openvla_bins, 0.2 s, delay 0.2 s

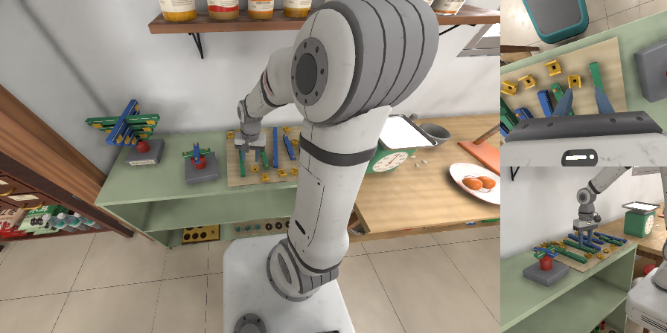R 0 -35 693, -1 62 79, -100 -8 6, 42. Base. Camera 610, 0 -62 -78

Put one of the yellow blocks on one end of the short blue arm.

130 132 133 128 128 128 97 128 128 128
